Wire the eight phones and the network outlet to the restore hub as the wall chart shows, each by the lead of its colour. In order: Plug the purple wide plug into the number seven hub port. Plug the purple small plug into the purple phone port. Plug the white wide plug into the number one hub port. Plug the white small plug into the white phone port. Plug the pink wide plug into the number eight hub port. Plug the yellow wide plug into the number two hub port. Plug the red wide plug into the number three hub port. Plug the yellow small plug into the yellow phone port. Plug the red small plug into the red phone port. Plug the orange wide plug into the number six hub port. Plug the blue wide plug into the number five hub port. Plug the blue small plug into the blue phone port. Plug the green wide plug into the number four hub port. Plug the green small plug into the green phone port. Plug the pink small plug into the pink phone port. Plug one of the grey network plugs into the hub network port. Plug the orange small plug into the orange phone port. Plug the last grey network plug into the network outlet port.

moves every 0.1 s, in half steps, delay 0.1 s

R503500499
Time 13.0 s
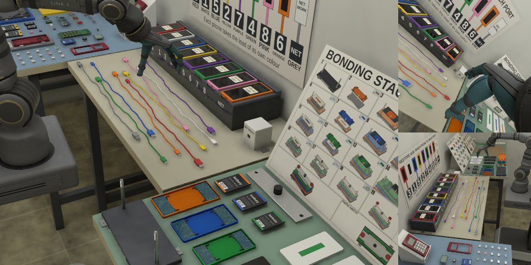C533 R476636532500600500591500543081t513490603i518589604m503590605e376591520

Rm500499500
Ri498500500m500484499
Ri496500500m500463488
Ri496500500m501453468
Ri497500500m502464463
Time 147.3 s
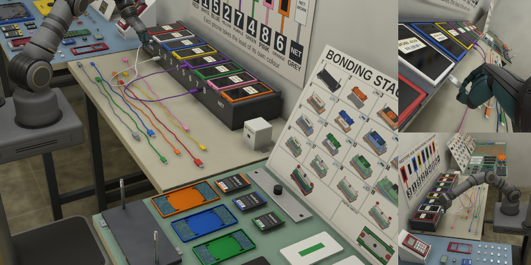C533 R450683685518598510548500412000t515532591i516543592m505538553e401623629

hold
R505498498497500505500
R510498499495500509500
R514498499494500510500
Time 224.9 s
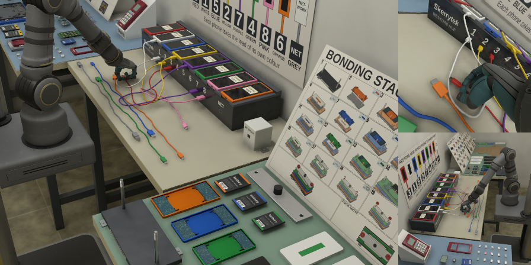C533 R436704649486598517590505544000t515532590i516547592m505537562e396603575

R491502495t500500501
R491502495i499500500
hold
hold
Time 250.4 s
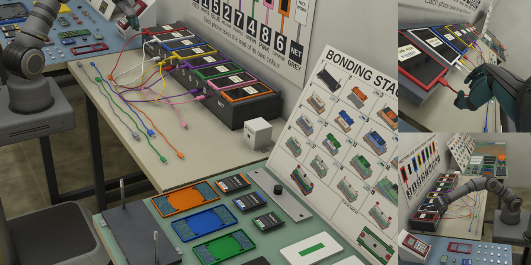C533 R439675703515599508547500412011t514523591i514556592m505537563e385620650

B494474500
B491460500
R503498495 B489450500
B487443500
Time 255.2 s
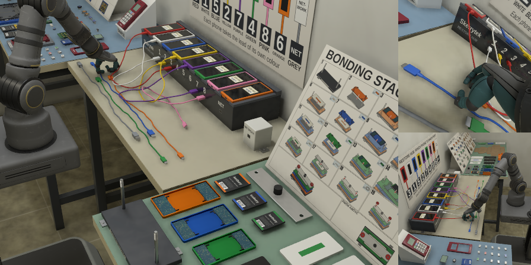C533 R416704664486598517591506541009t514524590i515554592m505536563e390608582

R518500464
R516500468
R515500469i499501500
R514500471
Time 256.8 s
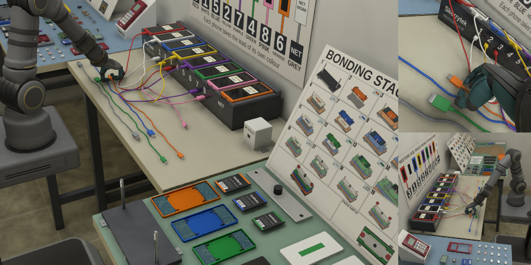C533 R423704648486598517591506541009t515524591i515555591m505536563e387604573

Rt500500501
hold
Rt500503501i500498501
Rt500505500i500496501
R501500498i501495500
Ri501495500
R500502500i501495500
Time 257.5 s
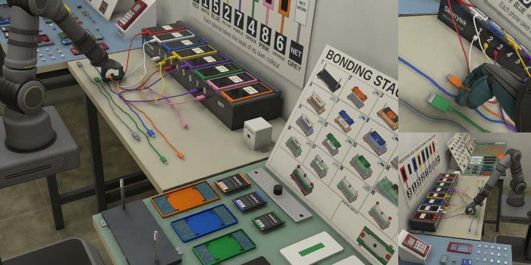C533 R423704648486598517591506541003t515528591i515551592m505536563e387604573

Ri500495500
Rt500502500i500495500
Rt500503500i500495500
Rt500504500i501495500
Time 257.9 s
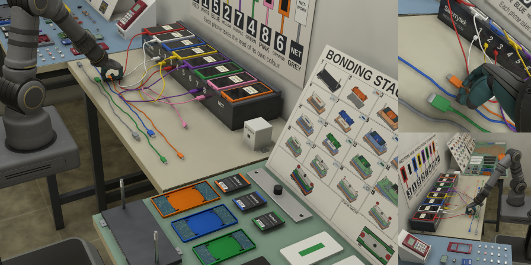C533 R423704648486598517591506541000t515530591i516546592m505536563e387604573

Rt500500499i500499500
Rt501508495i502492495m500500499
Rt502516490i503486489m500500497
Rt503521486i504482485
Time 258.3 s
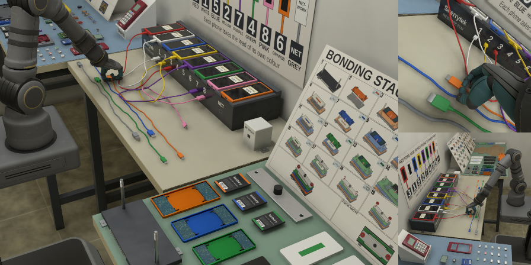C533 R423704648486598517591506541000t515531590i517544591m505536562e387604573

Rt502519488i502484487m500500497
Rt501514492i502487491m500500497
Rt501509495i502491495
R501498498m500500497
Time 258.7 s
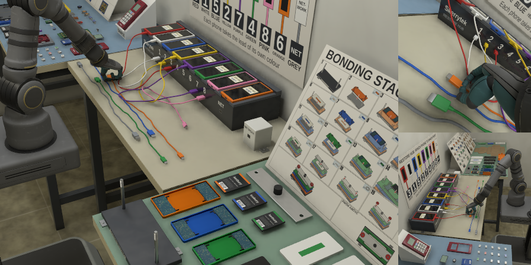C533 R423704648486598517591506541000t515532590i516544591m505537558e387604573

R501494498t501509495
R503484495m500500497
R508472490
R510466485
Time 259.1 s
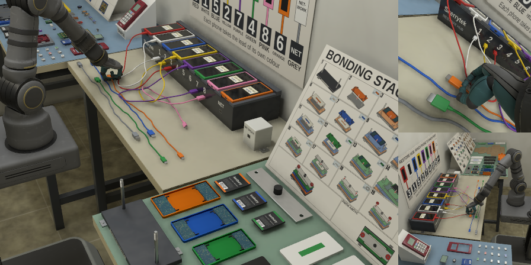C533 R423703648486598517591506541000t515532590i516544591m505537555e387604572

R512464482m500501498
R510472483
R507482488
R504492493
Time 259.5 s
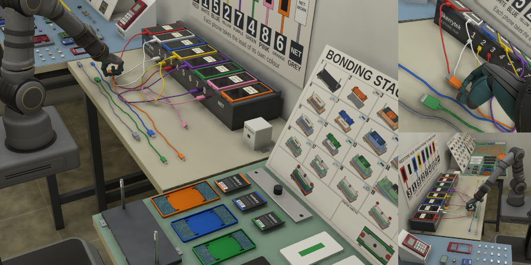C533 R425697645486598517591506541000t515532590i516544591m505538553e384603567

R504496497
hold
hold
hold
R517486489500516500500
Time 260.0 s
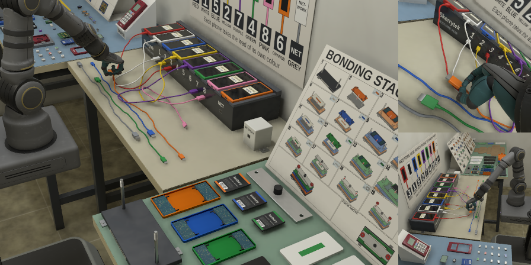C533 R425697645486598517591506541000t515532590i516544591m505538553e383603567

R535474478500534500500
R555466467501552498500
R565470461503562499500t500507497i501494497
R572476458503568499500t500504498i501496498m500500502
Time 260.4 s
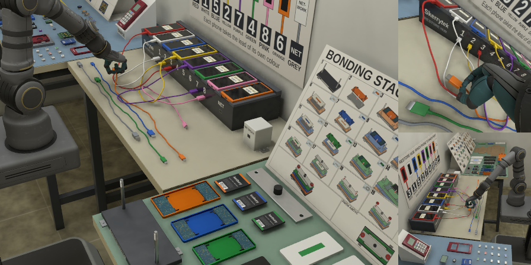C533 R430693642489598519596506527000t515532590i516544591m505538553e383602565

R574484454501570498500
R575490452501570498500m500499503
R575494452499568497500m500499503
R576498453499568497500
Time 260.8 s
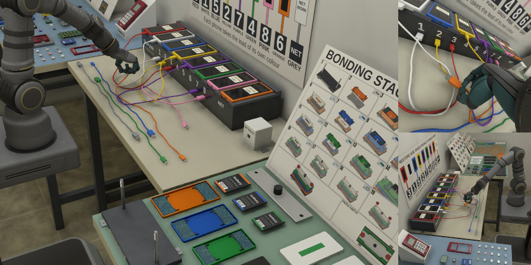C533 R444690634499597523598505482000t515531591i516544592m505537555e386603567

R576500453499568497500m500500502
R576502453499570497500
R576500453500570496500
R580502455500570496500
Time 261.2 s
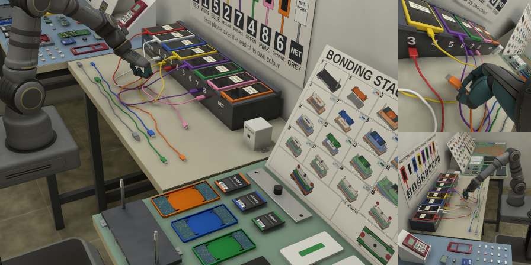C533 R457690626510597521583504444000t515531591i516544592m505537558e392605573

R584506455499568497500
R592518462499558497500m500500501
R594528475501544498500
R583534491501526498500e564546533
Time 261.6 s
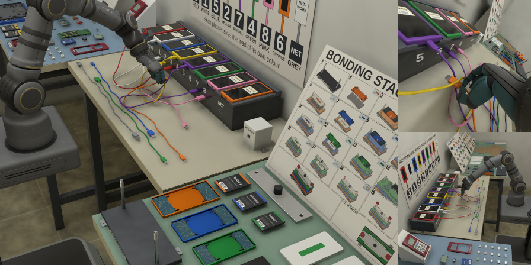C533 R472692619518597515556503417000t515531591i516544592m505537558e402611581

R563530503
R537520507500504500500m500500501
R520510504
R508504502
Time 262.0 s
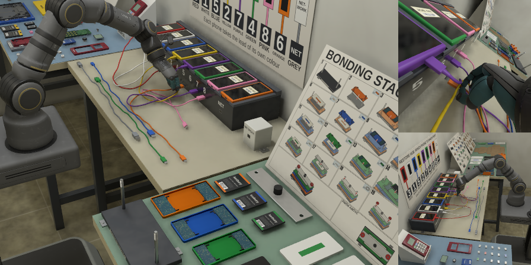C533 R482696620520597514549503413000t515531591i516544592m505536559e409617584

hold
hold
hold
hold
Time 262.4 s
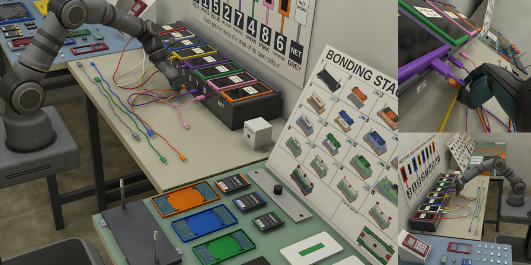C533 R483697620520597514549503413000t515531591i516544592m505536559e409617584

hold
hold
hold
R511496501500502500500
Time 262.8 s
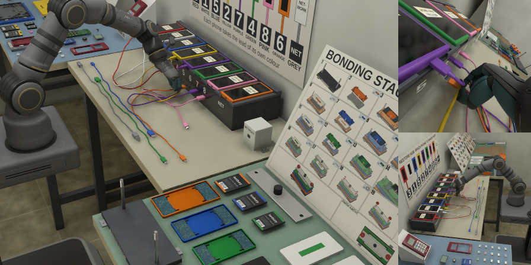C533 R483697620520597514549503413000t515531591i516544592m505536559e409617584

R519494504502502501500
R522494505
R518496505502502501500
R512498502
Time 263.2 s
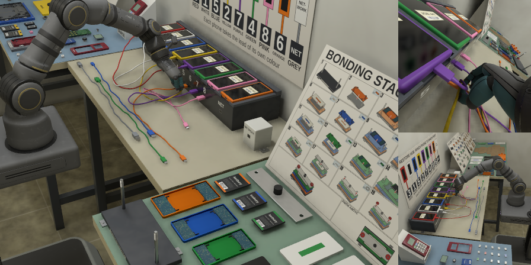C533 R485696620520597514548503412000t515531591i516544592m505536559e410618585

hold
hold
R504500500
Rt501506497i501495497m500500499
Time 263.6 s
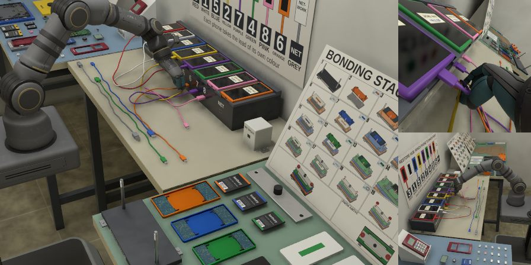C533 R486696621520597514547503412000t514531591i516544592m505536559e411619585

Rt501507497i501494497
Ri501494496
Rt501508496i500493496
Rt501509496
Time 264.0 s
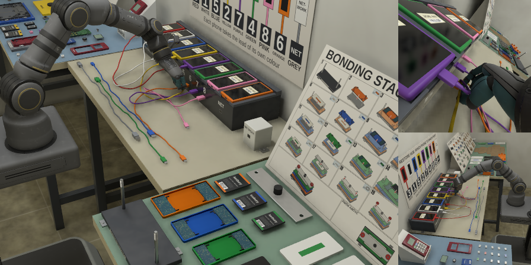C533 R486696621520597514547503412000t514531591i517544592m505536558e411619585

R506502506t502509495i501492495m500500499
R510502508500498500500t502510495
R514502512i502491494
R517500514t502511494i502490494
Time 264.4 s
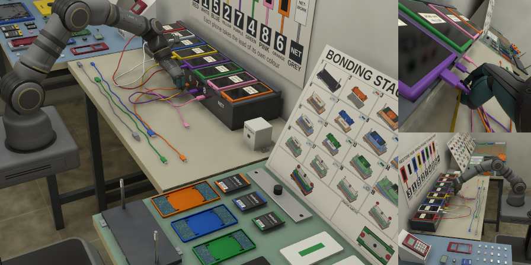C533 R486696621519597514547503412000t514531591i516544592m505536558e411620586

R521500516m500500499
R523500517t503512493i502489493
R520500513
Rt503513493i502488492
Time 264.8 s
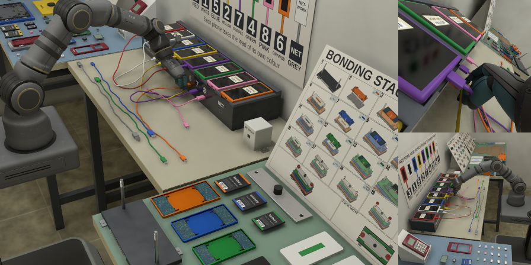C533 R488696622519597514547503412000t513531591i516544592m505537557e412621587

R512500507
R508500502t504514492i503487491m500501499
R506500501
R505500498t504515491i503486490
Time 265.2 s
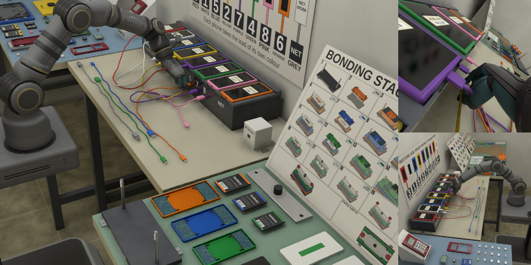C533 R488696622520597514548503412000t513532591i516544592m505537556e412621587

R503500499
Rt504516490i504485489m500500499
hold
R504500500t504518489i504484488m500500499
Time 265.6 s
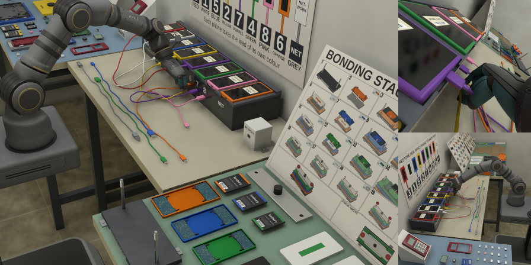C533 R488696622520597514548503412000t513532591i516544592m505537555e412620586

hold
Rt504518488m500500499
Rt503513492i502490492m500500501
R503500499t502501498i500502497m500501503
R502500501t501493500i498511500m500499504
R498496499t501491500i498513500m500500503
R490480494t501490501i498513502m500500502
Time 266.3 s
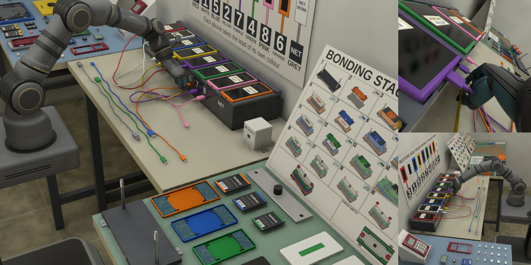C533 R487696622520597514548503412001t514529590i516548590m505537558e412620586

R477462487t501492500i498510501m500500502
R459440475500502500500i499507501m500499504
R444432460500510500500t501498500
R442444440499530502500t500505499i501495499m500500501
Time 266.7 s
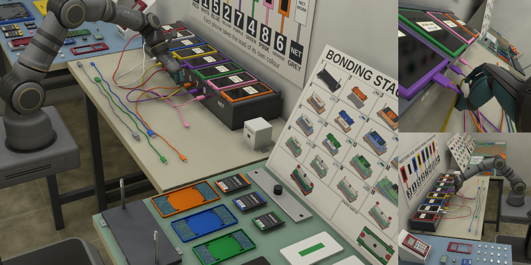C533 R483689620520597514548503412016t515520590i514559591m505537561e409617584

R451468423501552503500t501514496i503486495m500500498
R463494411500570504500t499502500i500497500m500500501
R473510405501580503500t500505499i500496499m500500499
R478518403501582503500t499495502i498505503m500500502
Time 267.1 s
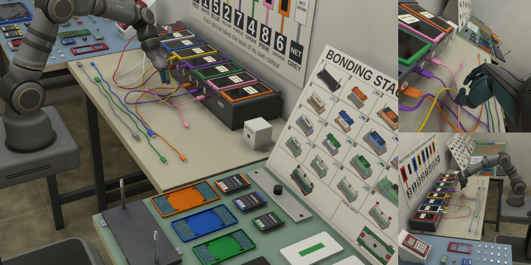C533 R475684607523597509520504402004t515527589i515552590m505536561e403611578

R481522402501582503500m500500501
R483524403500582504500
R483524403500582504500
R484524402501582503500
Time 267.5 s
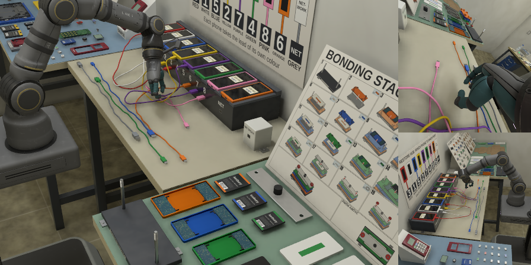C533 R472688590523597498471505404010t514524590i514555592m505536562e405612577

R485524400502582501500
R484528397502582501500
R482530396502578501500
R483530408502564501500e525506471
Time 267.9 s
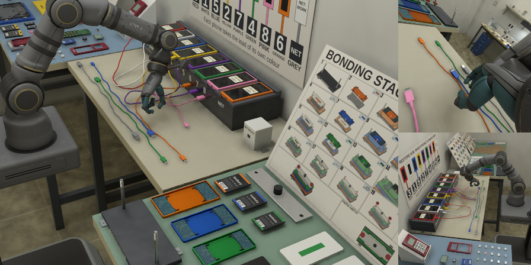C533 R468693571518598488426505433010t514523590i514556592m505536562e411613573

R485526423500546500500e520504472
R492518452500528500500
R496510475
hold
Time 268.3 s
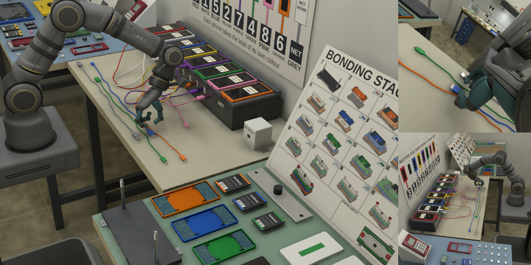C533 R466697561515598485413505450010t514523590i514556592m505536562e413614570

hold
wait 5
R499500502
hold
hold
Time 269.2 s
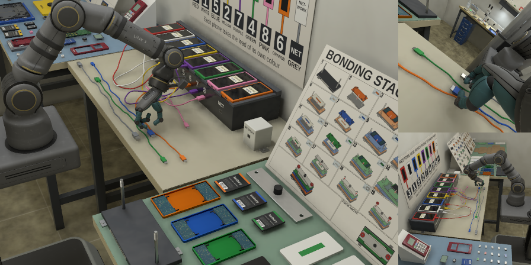C533 R466697560515598484413505451010t514523590i514556592m505536562e413614570

hold
hold
R511512481
R518524467
R521534462
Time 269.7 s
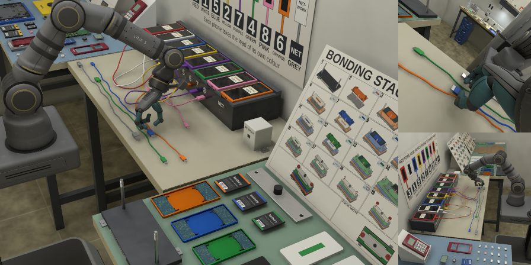C533 R467699558515598484413505451010t514523590i514556592m505536562e414615569

R515534474
R505528491
R496518507500500500500
R492508518
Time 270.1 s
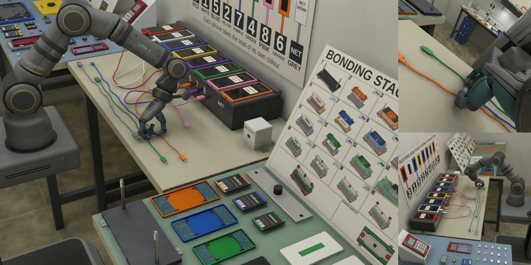C533 R469703555515598484413505451010t514523590i515555591m505536562e417617569

R487506527i500501500
R486506533
R484504532i499502501
R484504532e489498519
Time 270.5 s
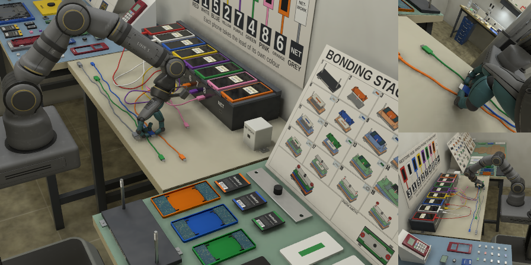C533 R467704559515598484413505451009t515523590i515554590m505536562e416616571

R484504532i499503502e488500525
R487506527i499503503e490500526
R489508524e494502519
R491508516i498503503e497502514
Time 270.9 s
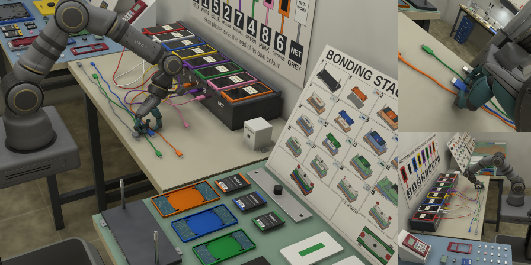C533 R465704562515598484413505451009t515523590i515554590m505536562e415616574

R492508514i498504503
Rt499499501i497504503
Ri497505503
hold
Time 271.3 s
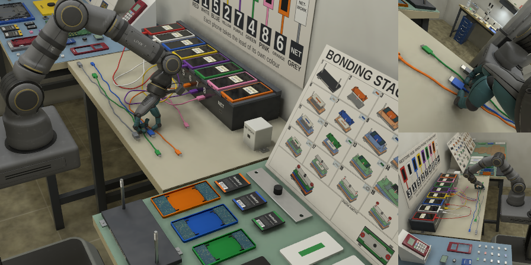C533 R464704563515598484413505451009t515523590i515554590m505536562e414616575

Ri497506504
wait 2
R500502504i497507504
R501496503
R499496506t499499500i497507503
R496498507i497507502
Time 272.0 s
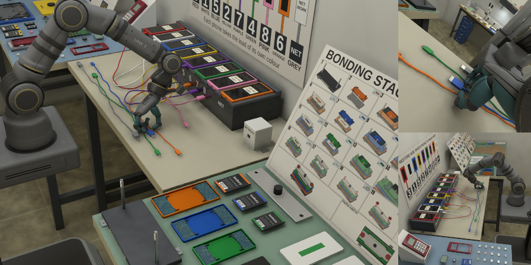C533 R465703564514598484413505451011t514523591i514556593m505536562e414616575

R494500506t501500499
Ri498503501
Ri498501500
hold
